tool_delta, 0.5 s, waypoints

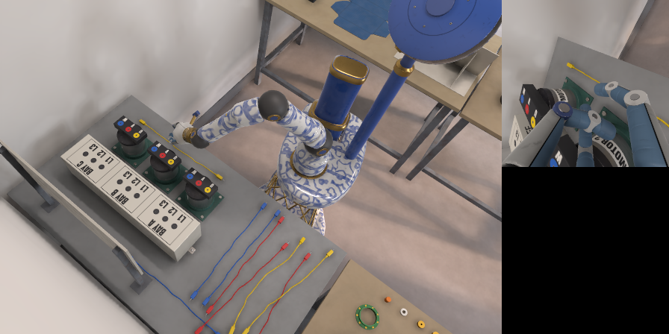R -205 1350 904, -49 66 57, 44 75 -49, 33, tips 0 28 103, 20 11 147, -19 11 146. Base. Camera 1488, 7 87 48, 100 -8 0

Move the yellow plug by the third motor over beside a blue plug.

R473448651494473475501t500500499i500499500m500500500 B500500500
